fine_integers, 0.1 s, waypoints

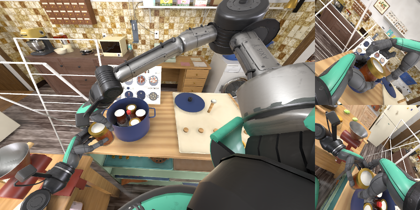R 391 23 266, 2 -3 -100, 62 79 -1, 84, tips 15 -3 124, 24 96 126, 6 97 126, -10 41 66, -22 39 59. L 393 25 221, 13 -98 -13, -99 -13 -1, 56, tips 14 -12 124, 21 -83 125, 4 -84 126, -13 -85 122, -28 -80 109. Base. Head -32 42. Camera 77 -44 599, 62 -39 -68, -52 -85 1
39116,2308,26587,10162,29441,-327,8446,1489,-278,12437,2387,9640,12554,647,9696,12554,-1010,4054,6594,-2174,3948,5933,39265,2509,22126,14057,-12382,12416,5608,1403,-1219,12435,2090,-8276,12550,352,-8378,12562,-1280,-8451,12171,-2850,-7953,10876,0,0,0,-5501,7389

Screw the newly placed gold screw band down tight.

39242,2362,26600,7139,30398,-183,8466,1471,-276,12434,2383,9687,12546,647,9709,12552,-1014,4065,6541,-2151,3951,5942,39223,2544,22181,14052,-12379,12420,4176,1626,-5714,11042,2051,-5807,12068,474,-6871,12253,-1208,-7751,12113,-2866,-7803,10885,-15,-48,1,-5445,7300
